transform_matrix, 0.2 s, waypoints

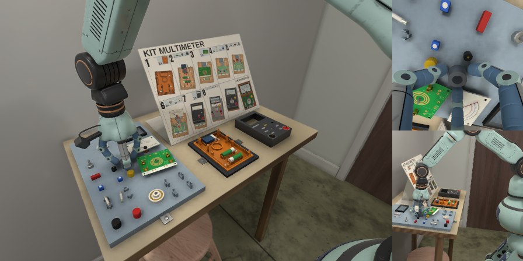R 504 218 21, 0 0 -100, 100 -4 0, 36, tips 0 -26 147, 22 12 147, -23 13 146. Camera 33 255 399, 73 -40 -55, -49 -87 -1
matrix: 0.042 0.999 0.000 0.504 0.999 -0.042 0.004 0.218 0.004 0.000 -1.000 0.021; gripper: 0.036; thumb: 0.000 -0.026 0.147; index: 0.022 0.012 0.147; middle: -0.023 0.013 0.146

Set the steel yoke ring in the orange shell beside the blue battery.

gripper: 0.010; thumb: 0.000 -0.017 0.147; index: 0.014 0.008 0.147; middle: -0.016 0.010 0.146
